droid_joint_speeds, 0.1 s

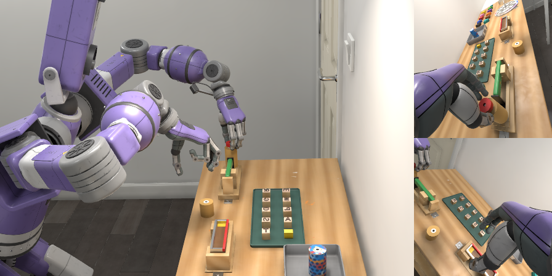R joints 143 47 -87 133 -103 80 -109, 439 -69 203, 0 0 -100, 95 32 0, 60, tips 15 9 125, 24 84 125, 6 84 125, -10 40 66. L joints -23 110 50 100 125 -53 -46, 505 288 109, -1 1 -100, -49 87 1, 34, tips 15 -22 125, 23 -71 126, 7 -71 125, -10 -40 66. Torso joints 326. Base. Camera 614 -1277 796, -11 91 -39, 99 8 -8

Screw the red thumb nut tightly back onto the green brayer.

[0.00, 0.00, 0.00, 0.00, 0.00, 0.00, 0.00, 0.38, 0.000, 0.000, 0.000, 0.000, 0.000, 0.000, 0.000, 0.000, 0.000, 0.000, 0.000, 0.000, 0.59, -0.17, -0.54, 0.67, -1.63, 0.39, 2.71, 0.65, 0.000, 0.000, 0.000, 0.000, 0.000, 0.000, 0.000, 0.000, 0.000, 0.000, 0.000, 0.000, 0.000, 0.000, 0.000, 0.00]
